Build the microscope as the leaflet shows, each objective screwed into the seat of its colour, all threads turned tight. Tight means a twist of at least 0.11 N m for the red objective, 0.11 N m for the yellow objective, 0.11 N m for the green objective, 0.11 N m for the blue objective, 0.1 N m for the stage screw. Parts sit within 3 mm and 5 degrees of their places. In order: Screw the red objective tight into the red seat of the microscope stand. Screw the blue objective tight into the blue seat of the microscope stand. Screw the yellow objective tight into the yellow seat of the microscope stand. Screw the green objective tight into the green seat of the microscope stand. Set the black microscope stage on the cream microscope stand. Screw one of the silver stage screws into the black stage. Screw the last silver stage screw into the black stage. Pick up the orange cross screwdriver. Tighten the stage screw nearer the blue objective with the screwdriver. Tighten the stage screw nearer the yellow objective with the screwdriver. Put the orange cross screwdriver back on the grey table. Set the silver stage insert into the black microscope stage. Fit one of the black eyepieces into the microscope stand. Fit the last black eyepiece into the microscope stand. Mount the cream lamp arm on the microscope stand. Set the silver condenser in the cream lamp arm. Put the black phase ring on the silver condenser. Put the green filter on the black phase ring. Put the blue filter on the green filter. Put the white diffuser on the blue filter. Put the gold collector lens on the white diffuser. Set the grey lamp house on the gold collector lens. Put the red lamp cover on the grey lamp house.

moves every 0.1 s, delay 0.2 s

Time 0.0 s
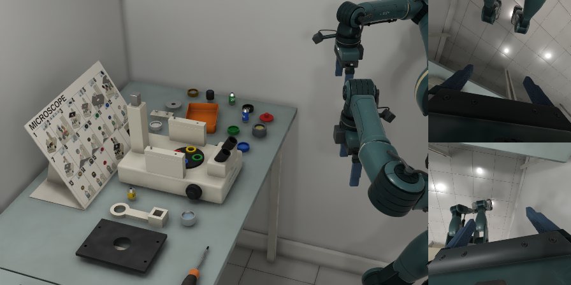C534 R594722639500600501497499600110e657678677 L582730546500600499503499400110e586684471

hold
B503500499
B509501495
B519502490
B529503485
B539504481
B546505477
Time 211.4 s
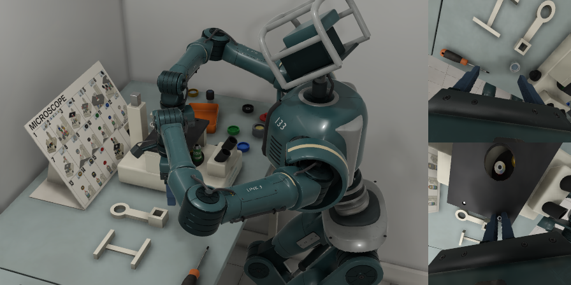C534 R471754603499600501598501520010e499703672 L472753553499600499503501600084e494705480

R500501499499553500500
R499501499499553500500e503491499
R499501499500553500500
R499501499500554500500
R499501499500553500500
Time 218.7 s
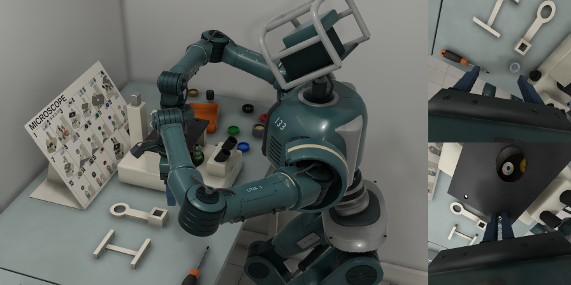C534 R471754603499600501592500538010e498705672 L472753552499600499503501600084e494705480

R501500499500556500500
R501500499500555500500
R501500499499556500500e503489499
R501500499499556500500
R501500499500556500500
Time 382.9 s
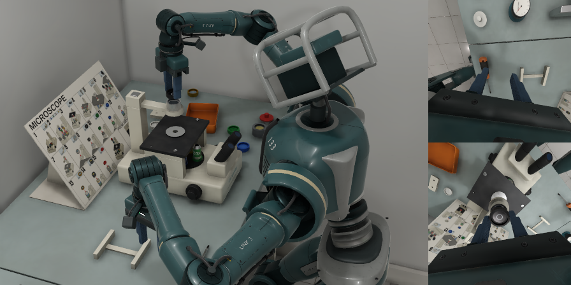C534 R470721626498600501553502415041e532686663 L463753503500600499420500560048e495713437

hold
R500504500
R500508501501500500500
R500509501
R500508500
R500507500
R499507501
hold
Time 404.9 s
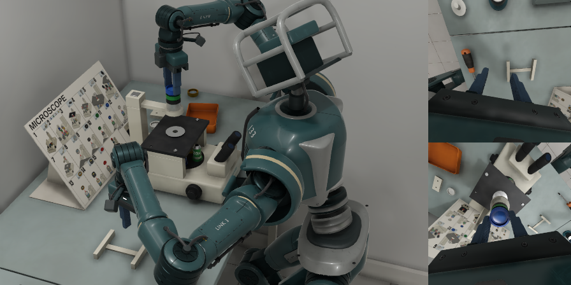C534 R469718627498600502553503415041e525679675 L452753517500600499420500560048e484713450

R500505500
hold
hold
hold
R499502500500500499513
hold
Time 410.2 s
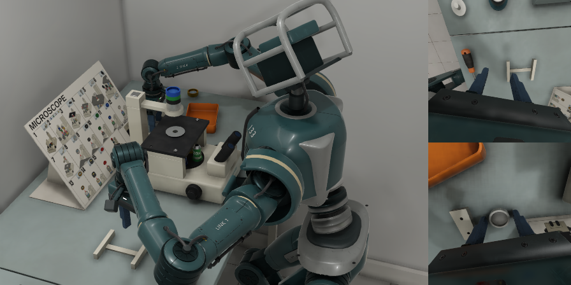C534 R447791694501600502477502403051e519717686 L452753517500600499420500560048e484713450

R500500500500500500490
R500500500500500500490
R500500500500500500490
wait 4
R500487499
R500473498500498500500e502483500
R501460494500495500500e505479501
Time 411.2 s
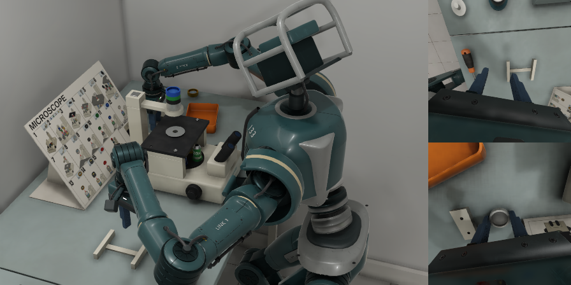C534 R447791694501600502477502403041e519717686 L452753517500600499420500560048e484713450

R503453490500493499500e508478501
R506450485500492499500e510476501
R507451480500491500500
R508453477500490500500
R508454475500489500500
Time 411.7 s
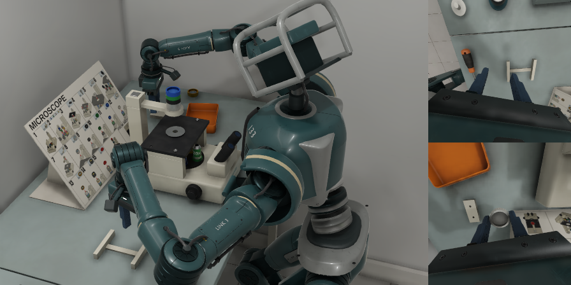C534 R449768688501600502488502401041e522706687 L452753517500600499420500560048e484713450

R509456472500488500500
R510457470500487499500
R511458469500487499500
R511459467499487500500
R511461466499488500500e503480492
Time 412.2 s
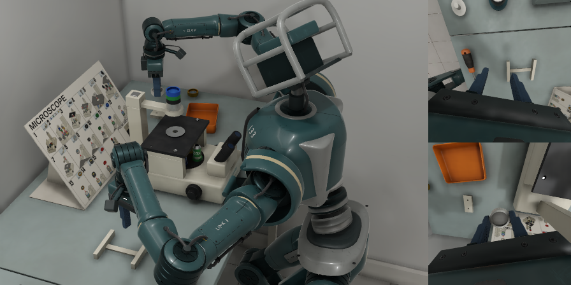C534 R454745674500600503509503400041e527696686 L452753517500600499420500560048e484713450

R511462466500487500500e501479490
R512463464500487500500
R512465463500488500500
R513466463500489499500
R513467460500489499500
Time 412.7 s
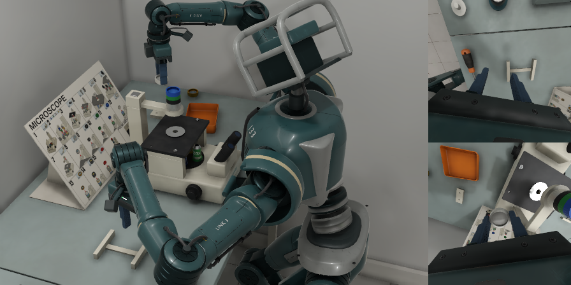C534 R460724656499600503532503405041e528686682 L452753517500600499420500560048e484713450

R514470458499490500500
R514475458499491500500
R513484463500493500500
R510494470500495500500e498489489
R506505480500497500500
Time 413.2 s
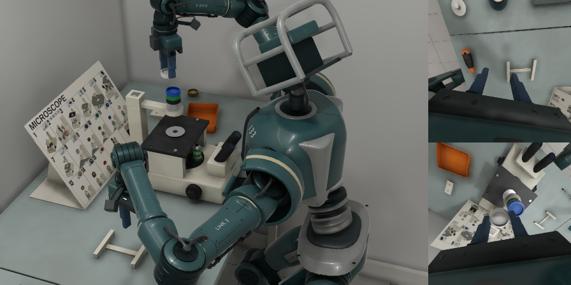C534 R467709634499600502548502413041e527677674 L452753517500600499420500560048e484713450

R503512489499498500500
R501510496
hold
hold
hold
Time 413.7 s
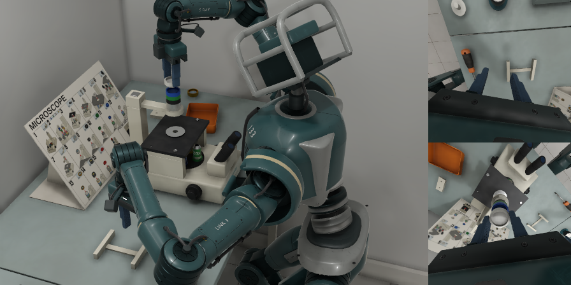C534 R469711627499600502552502415041e526675672 L452753517500600499420500560048e484713450

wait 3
R501504500501500500500
R501507500
R501508500
R501507500
R501507500500500501500
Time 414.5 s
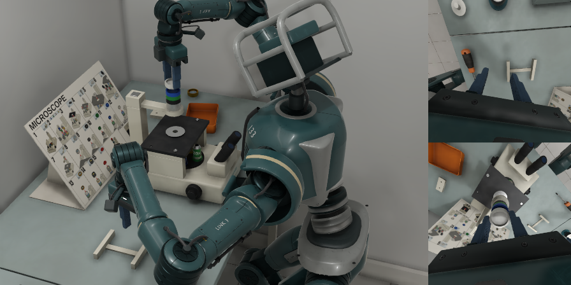C534 R470713627499600503552503415041e526676673 L452753517500600499420500560048e484713450

R500506500
R499506500
R499506500
R500504500
hold
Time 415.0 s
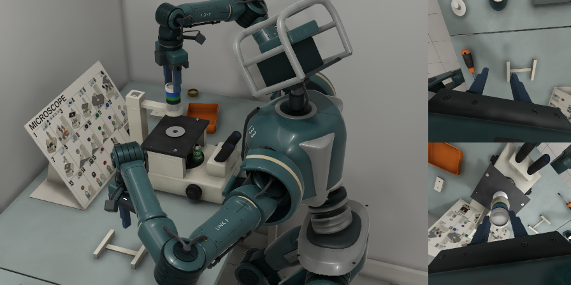C534 R470717627498600503552503415041e526677674 L452753517500600499420500560048e484713450

hold
hold
R500501500500500499513
hold
hold
hold
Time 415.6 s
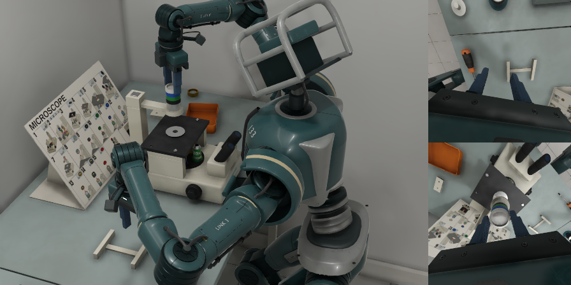C534 R470717627499600503552503415049e526677674 L452753517500600499420500560048e484713450

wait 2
R501488500500499500512
R501478503
R502478511500498500500
R502486523501497499500
R502495537501495498500e515500510
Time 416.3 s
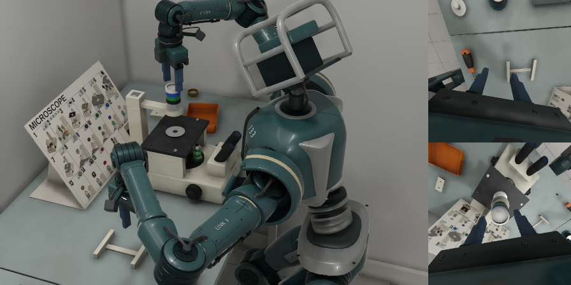C534 R470713627499600502553503415065e526676673 L452753517500600499420500560048e484713450

R503503547501493498500e520502514
R504509552502491498500e521504516
R504514554503491498500e519507516
R503517553503490498500e516511516
R504519552503489497500e512515516
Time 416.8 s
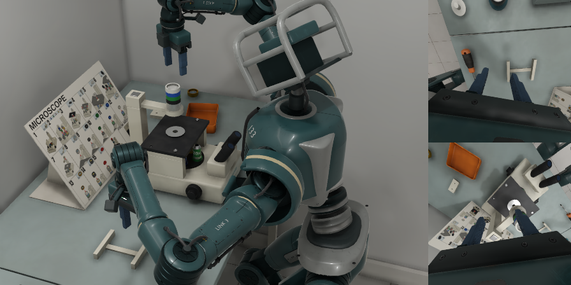C534 R471711647502600504562502421066e534677679 L452753517500600499420500560048e484713450

R504521552503488496500e510517515
R503522551503488497500e510517514
R503524551504487497500e509517512
R503524550504487497500e509516511
R503525549504487497500e508515510
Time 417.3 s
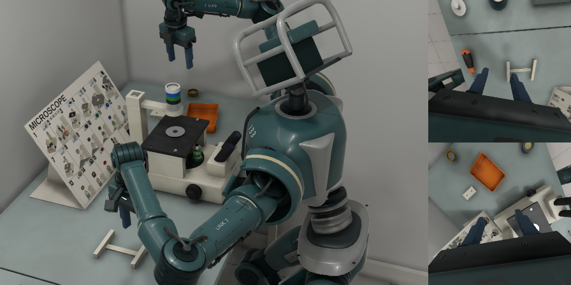C534 R473721675506599510577502436066e541685687 L452753517500600499420500560048e484713450

R502525549504487498500e508514509
R503528549505486498500
R503529548505486498500
R502529547504487498500
R502530546504487499500
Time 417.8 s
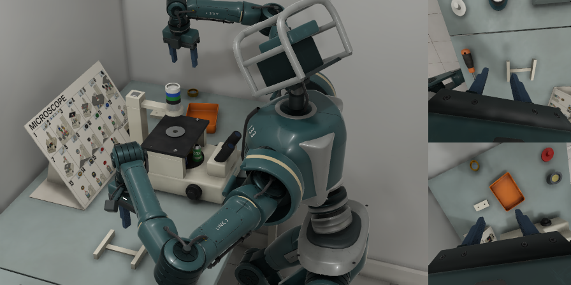C534 R475735701508598518590501457066e545693692 L452753517500600499420500560048e484713450

R502532546505487499500
R502533544505488499500
R502535543505488499500
R501537541504489500500
R501539538504490500500
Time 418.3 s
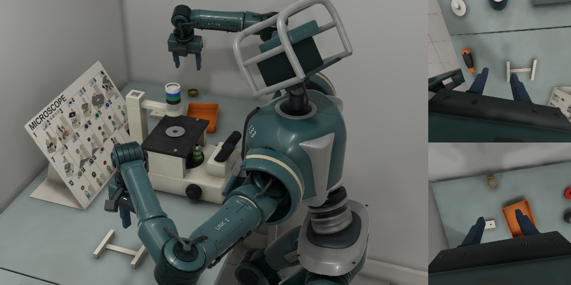C534 R476751726506596527598500479066e546701696 L452753517500600499420500560048e484713450

R501542535504491500500
R501545529503492500500
R500544523503493500500
R499535513502495500500
R499524505501497500500
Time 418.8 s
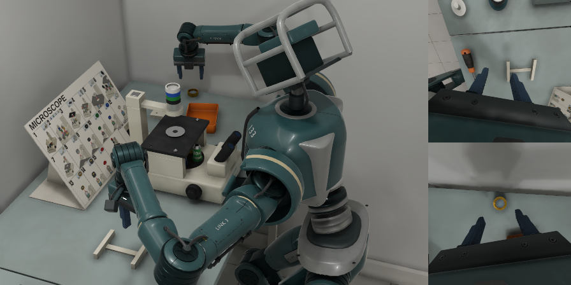C534 R477773745501594534600500497066e545711697 L452753517500600499420500560048e484713450

R500512501
R500504500500499501500
hold
hold
hold
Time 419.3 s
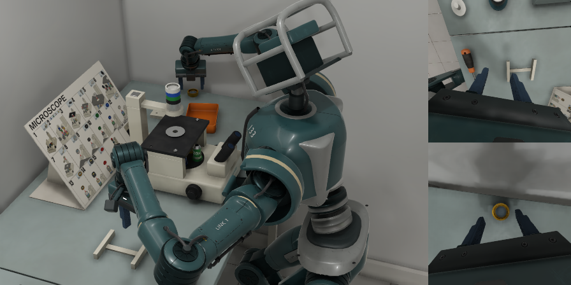C534 R477784749499593536600500503066e543715697 L452753517500600499420500560048e484713450

R501508505
R503516509501501499500
R502517507
R500513502
R500507500
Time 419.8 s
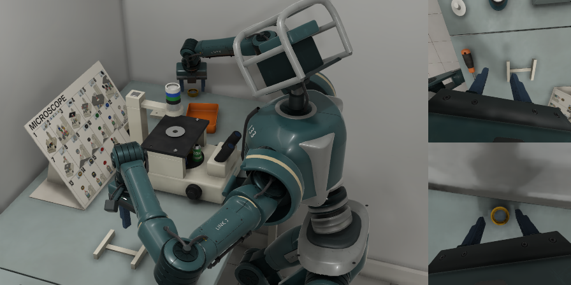C534 R478788751500593536600499503066e542717697 L452753517500600499420500560048e484713450

hold
hold
R500499500500500500460
R500500500500500500460
R500500500500500500460
R500500500500500500460
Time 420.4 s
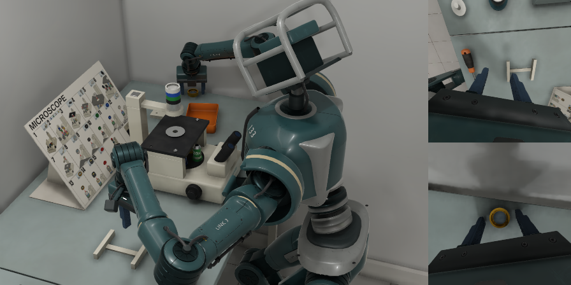C534 R478791751500593536600499503063e541719697 L452753517500600499420500560048e484713450

R500500500500500500460
R500500500500500500490
R500500500500500500490
R500500500500500500490
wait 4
R500488496500499500500
R499475489500497500500
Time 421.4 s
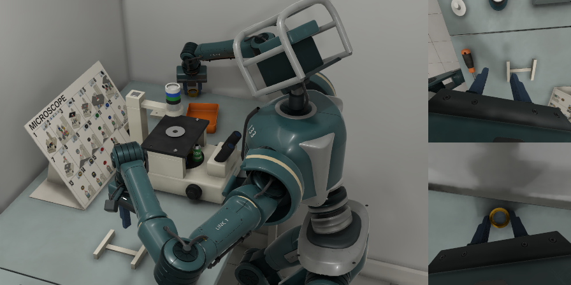C534 R478791751500593536600499503041e541719697 L452753517500600499420500560048e484713450

R498465477500494500500
R498462466500492500500e522479503
R497461460500490500500
R497461457500488499500
R497463456500486499500
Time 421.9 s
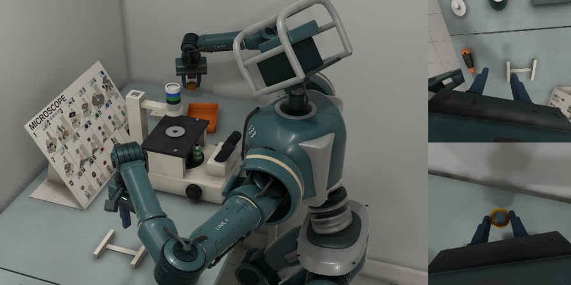C534 R477776740496593536599500512041e548712698 L452753517500600499420500560048e484713450

R497463455499485500500
R497464455499485500500
R497464453500484499500
R496466453500483499500
R496466453500483500500
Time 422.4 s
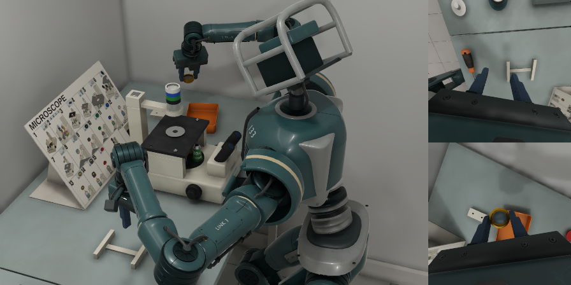C534 R475757717487593534593499537041e557706699 L452753517500600499420500560048e484713450

R496465452499482500500e499485496
R496466452500482499500
R496467452500482499500
R497468452500482500500
R497467451499482500500
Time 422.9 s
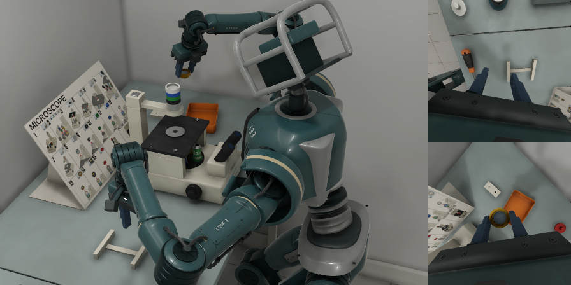C534 R474739692478593529577498564041e557700697 L452753517500600499420500560048e484713450

R497468451499483500500e488479491
R496468450500483500500e486477489
R497469450500484500500e485478487
R497471450499485500500e483479485
R497471449499485500500e482477483
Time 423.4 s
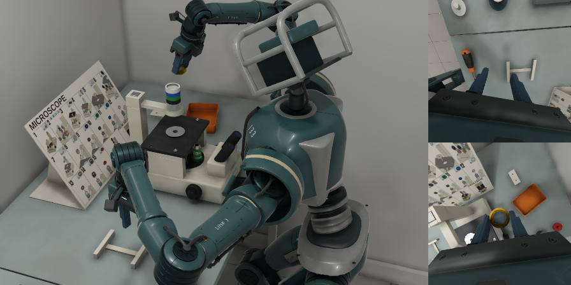C534 R472722666470593521553498585041e552690693 L452753517500600499420500560048e484712450

R498473449500487500500
R498475449500488500500
R497481451500490500500
R497488457499492500500
R498499468499494500500e489490487
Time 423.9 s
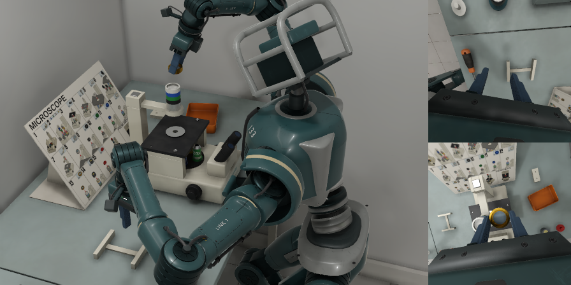C534 R471707639466593513531498595041e542678683 L452753517500600499420500560048e484713450

R499507481500496500500
R500507493500498500500
R500503499
hold
R500500500
